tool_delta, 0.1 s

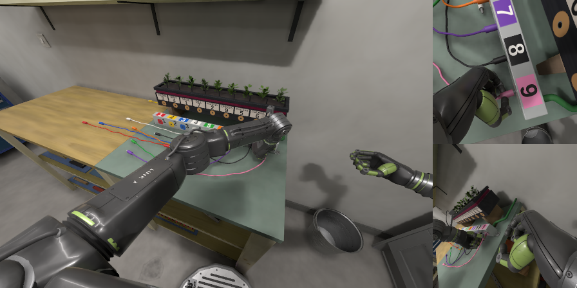R 470 388 326, -96 21 17, 17 1 98, 8, tips 17 30 106, 18 64 107, 6 44 74, -10 40 66, -22 39 60. L 233 476 462, 60 77 21, 80 -57 -21, 0, tips 17 -37 106, 19 -59 107, 6 -44 63, -10 -43 56, -22 -42 51. Base. Camera 505, 0 68 74, 100 0 0

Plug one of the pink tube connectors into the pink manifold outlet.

R500500500500500500501t500499500i500500500m500500500r500501500l500500500 L508501501500501500500t504477485i505524481m500499499r499500499l500500500 B500500500
